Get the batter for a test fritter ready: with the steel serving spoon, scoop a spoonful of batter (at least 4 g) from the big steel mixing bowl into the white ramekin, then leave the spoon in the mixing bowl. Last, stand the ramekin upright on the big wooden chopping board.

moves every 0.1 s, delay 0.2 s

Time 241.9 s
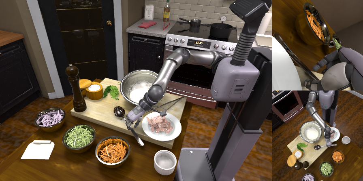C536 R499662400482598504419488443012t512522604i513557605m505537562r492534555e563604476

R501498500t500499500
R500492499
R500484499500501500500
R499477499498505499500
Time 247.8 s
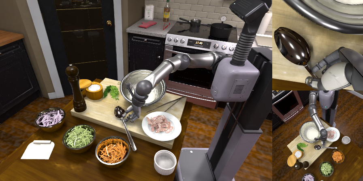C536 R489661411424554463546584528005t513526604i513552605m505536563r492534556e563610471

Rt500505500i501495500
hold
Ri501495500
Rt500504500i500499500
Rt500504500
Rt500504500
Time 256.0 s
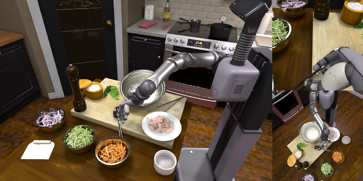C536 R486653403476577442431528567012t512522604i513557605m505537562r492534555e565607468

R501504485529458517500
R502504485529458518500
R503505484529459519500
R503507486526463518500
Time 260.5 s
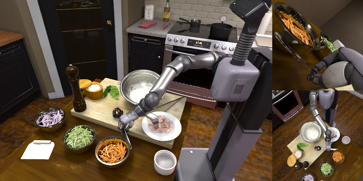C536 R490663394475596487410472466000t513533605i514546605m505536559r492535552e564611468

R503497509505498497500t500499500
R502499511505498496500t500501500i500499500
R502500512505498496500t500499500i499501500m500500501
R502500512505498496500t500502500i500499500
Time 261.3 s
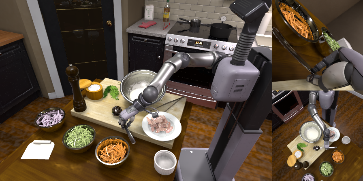C536 R491661400483598496410482460000t513531605i514547605m505536561r492534554e563608472

Rt500498500i499502500m500500501
Rt500496500i499504500r500500501
Rr500500501
Ri500502500
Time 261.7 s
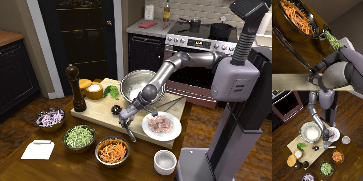C536 R491662402484599498410485459000t513531604i513548605m505536561r492534554e563608473

Rt500497500i500503500
R501500500
hold
hold
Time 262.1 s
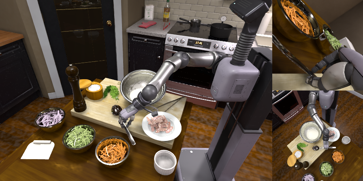C536 R491662402484599498410485458004t512527605i513551605m505536562r492534555e563608473

Rt500497500i499503500
hold
hold
Rt501498500i500501500
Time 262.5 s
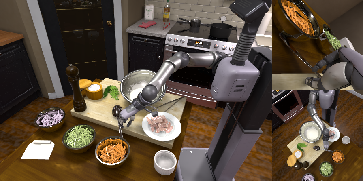C536 R491662402484599498410485458006t512526605i513553605m505536562r492534555e563608473

Rt501498500
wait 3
R501496500
R501492500
R499489502500501500500
R496489506501502499500t500501500
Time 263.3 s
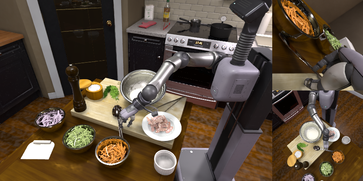C536 R491661402484599498410485458010t513523604i513555605m505536562r492534555e563608473

R492491512501504498500
R489494517502506497500
R486496520502507496500
R485497521503508496500
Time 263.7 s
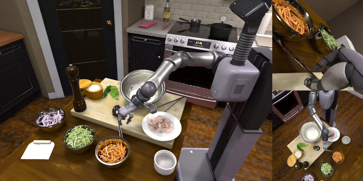C536 R489658405486599500408487462010t513523604i513555605m505536562r492534555e563607473

R486499520503507496500
R488501517502506497500
R492504512
R496507507501502499500
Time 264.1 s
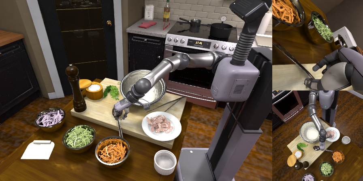C536 R484658412491600504405493469010t513523604i513555605m505536562r492534555e563610472

R500509504
R501508503
R502506505500501500500
R503502508
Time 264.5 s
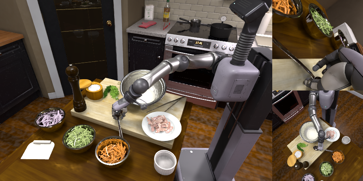C536 R482660414492600505404494471010t513523604i513555605m505536562r492534555e562612471

R505500509500502500500
R506498509501503499500
R507498508501504498500
R507498507501504498500
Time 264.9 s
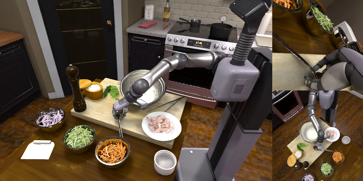C536 R483662417493600505404494472010t513523604i513556605m505536562r492534555e561611475

R507498507501505498500
R507499507500505498500
R507499506500505498500
R507498506501504498500
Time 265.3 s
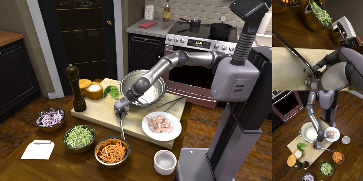C536 R485661419495600507403497478010t513523604i513556605m505536562r492534555e561608477

R507498506501504498500
R507498506501504498500
R506499505
R504499503500502499500
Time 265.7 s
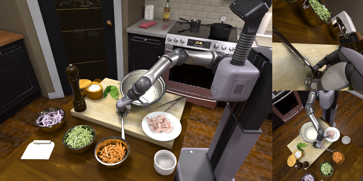C536 R487661422498600508402499483010t513523604i513556605m505536562r492534555e561606479

R503499502
hold
hold
hold
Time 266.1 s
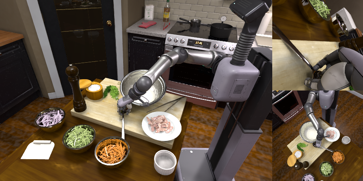C536 R489661423499600508401501485010t513523604i513556605m505536562r492534555e561605480

R500499501500501500500
R500499503500502500500
R500500505501504500500
R500499507501504500500
R500499507500505500500
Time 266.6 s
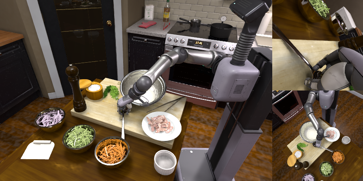C536 R488661423500600508401501486010t513523604i513556605m505536562r492534555e561605480

R499499507500504500500
R500499505500503500500
R500499502
R501498497
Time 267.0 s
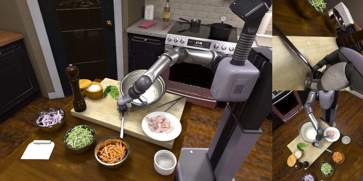C536 R488661426500600508400501491010t513523604i513556605m505536562r492534555e561604481

R501496493
R501492491
R500489491
R500487493
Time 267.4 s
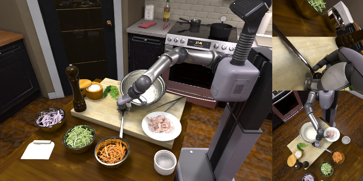C536 R488660425500600508400501492010t513523604i513556605m505536562r492534555e561604480

R500488494
hold
R501495498
R501498499
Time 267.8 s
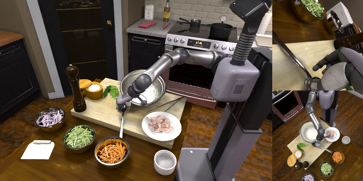C536 R488656423500600508400501492010t513523604i513556605m505536562r492534555e562605477

hold
hold
R501494498500501500500
R501489496499503500500
R502486495494512500500
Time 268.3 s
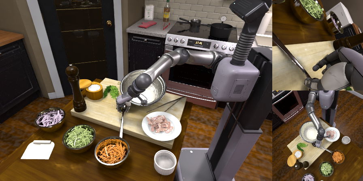C536 R488656422500600508400501492010t513523604i513556605m505536562r492534555e562604476

R502487495487524500500
R503491496481536500500
R504493497478543500500
R504496497476547500500
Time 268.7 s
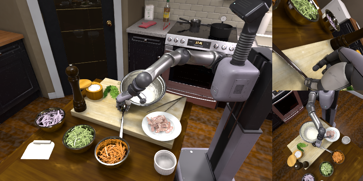C536 R488652421502600502400501504010t513523604i513556605m505536562r492534555e563604474

R505497497475548501500
R505498496475549501500
R506498496475549501500
R506499496474548501500
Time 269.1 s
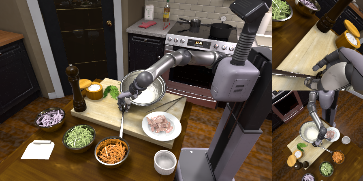C536 R489651419496597475416510553010t513523604i513556605m505536562r492534555e564604472

R506500496474548501500
R507501495474548501500
R507501494474549501500
R507502494474549501500
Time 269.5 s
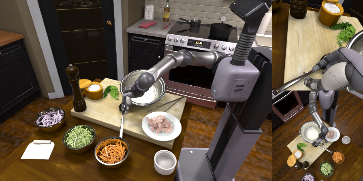C536 R490650417475586455457532584010t513523604i513556605m505536562r492534555e565604470

R507502493474548501500
R507503493474548501500
R506503492474548501500i500499500
R506504492474548501500t500505499i501495499r500500499
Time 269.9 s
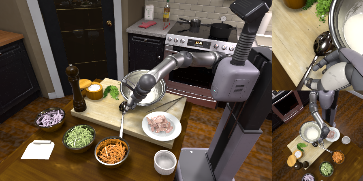C536 R491651415448571453506558581010t513523604i513556605m505536562r492534555e565605468

R506504492475547501500t499502500i500498500r500499500
R505505493477543501500t500504499i500497499r500500499
R504506496480537501500t500500501i500500501r500500501
R502508500486525501500t500502499i500497499r500501500
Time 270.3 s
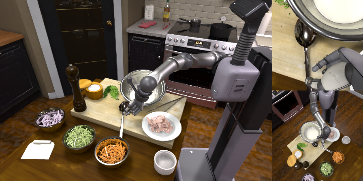C536 R492652412425559470543578545006t513526604i513553605m505536562r492534555e566607466

R501509504493514501500t500506498i501493498m500500498r500500498
R500508506t500499500i500501500m500500501r500500501
R500506504m500500501r500500501
hold
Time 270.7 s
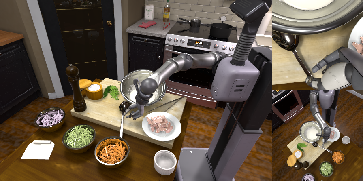C536 R492654412417554488553584513002t513528603i513550604m505536562r492534555e565608467

R501501501
hold
hold
hold
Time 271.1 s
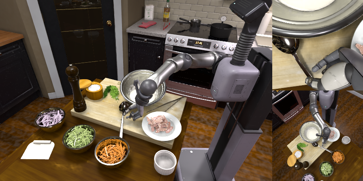C536 R492656413417554488553584512006t513526604i513553605m505536563r492534556e565608468

hold
R500500502
R499502503499501500500
R499505506499502500500
R498507508499503500500
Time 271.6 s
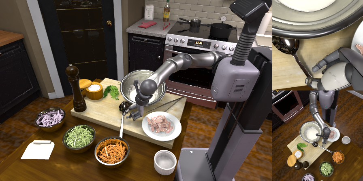C536 R492656414417554489553584512006t513526604i513553605m505536563r492534556e564608469

R498508509500503501500
R497508509500503501500
R497506507
R497504504
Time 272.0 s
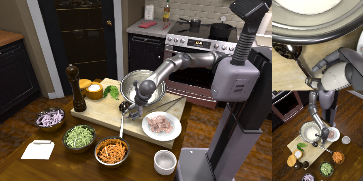C536 R491658417416554491553584510006t513526604i513553605m505537563r492534556e564608470

R496502502
R495501501
R495500500
R496500500
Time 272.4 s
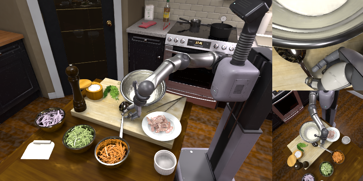C536 R489660418416554492553584509006t513526604i513553605m505537563r492534556e563610471

R497500500
hold
hold
hold
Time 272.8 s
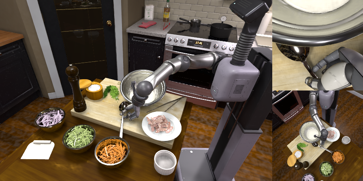C536 R488661418416554492553584509006t513526604i513553605m505536563r492534556e564611469

hold
R501500500t500503500i500497500
Rt500504499i500497499m500500499r500500499
R502501500t500502500i500498500r500499500
Rt500503499i500497499r500500499
Rt500500501i500500501r500500501
Rt500502500i500498500r500500499
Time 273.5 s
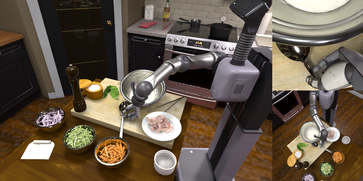C536 R488661418416554492553584509002t513529604i513550605m505537562r492534555e564611469

Rt500499501i500501501m500500501r500500501
hold
Ri500501500
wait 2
Rr500500499
R501500500t500503500i500498500
Rt500505499i500496499m500500499
Rt500502500i500498500
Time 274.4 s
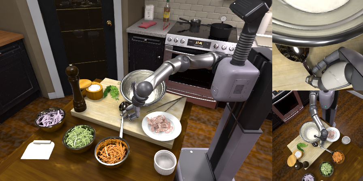C536 R488661418416553492553584509002t513528605i513550605m506537563r492534556e563611469

R501500500t500504499i500497499
Rt500507498i501494498m500500498r500500498
Rt500499500i500500501m500500501r500500501
Rr500500501
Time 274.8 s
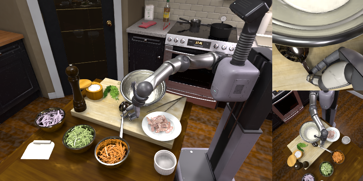C536 R488661418416554492553584509000t513532604i514547605m506536562r492534555e563611469

Ri500502501
Ri500501500
Rm499501501
hold
